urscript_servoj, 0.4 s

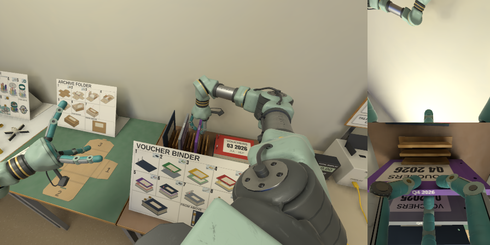R joints 45 73 -50 78 -132 101 62, 424 -586 156, 0 0 -100, 3 100 0, 27, tips 0 -22 147, 19 11 147, -19 11 146. L joints 71 19 -82 75 -26 45 43, 542 -147 363, -8 -100 0, 50 -4 -87, 142, tips 0 108 128, 95 -55 129, -96 -55 128. Torso joints 480. Base. Head -49 40. Camera 82 -67 725, 50 -57 -65, -75 -66 0
servoj([0.7938, 1.2801, -0.8808, 1.3657, -2.3061, 1.7676, 1.0744]) # right
rq_move(206) # right
set_thumb([0.000, -0.022, 0.147]) # right
set_index([0.019, 0.011, 0.147]) # right
set_middle([-0.019, 0.011, 0.146]) # right
servoj([1.2357, 0.3240, -1.4383, 1.3129, -0.4457, 0.7871, 0.7443]) # left
rq_move(0) # left
set_thumb([0.000, 0.108, 0.128]) # left
set_index([0.095, -0.055, 0.129]) # left
set_middle([-0.096, -0.055, 0.128]) # left
set_torso([0.480])
set_base([0.000, 0.000, 0.0000])
set_head([-0.8529, 0.7037])

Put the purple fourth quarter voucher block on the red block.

servoj([0.7858, 1.2773, -0.8795, 1.3625, -2.3041, 1.7560, 1.0780]) # right
rq_move(223) # right
set_thumb([0.000, -0.019, 0.147]) # right
set_index([0.017, 0.010, 0.147]) # right
set_middle([-0.008, 0.004, 0.143]) # right
set_thumb([0.000, 0.109, 0.126]) # left
set_base([0.000, 0.000, 0.0001])
